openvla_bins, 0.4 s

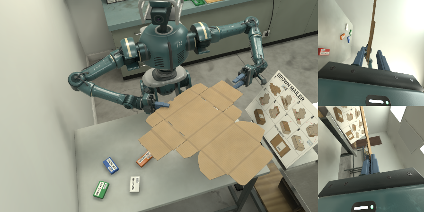R 41 2 1258, 94 11 -31, -15 -70 -70, 3. L 398 -113 1307, -78 51 -36, -13 -70 -71, 34. Base. Camera 1284, -8 -65 -76

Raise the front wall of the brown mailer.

115 128 124 128 128 128 0 85 154 112 136 123 132 37 128 128 128
